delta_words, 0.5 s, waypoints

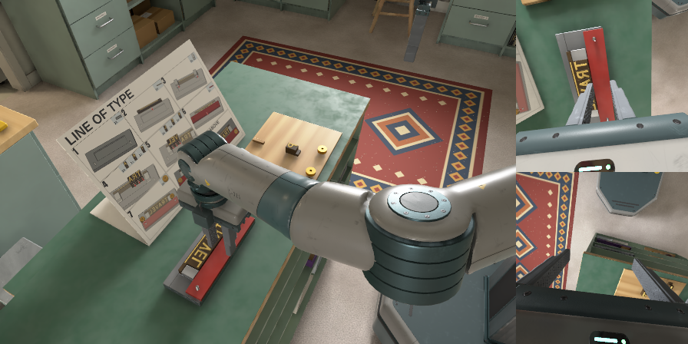R 375 509 887, 0 100 0, -37 0 -93, 128. L -97 695 426, 0 100 0, 88 0 -48, 33. Camera 1604, -2 74 67, 100 3 0

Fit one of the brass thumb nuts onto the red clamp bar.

R right 0 tipaway 0 L right 120 up 8 away 152 cw 8
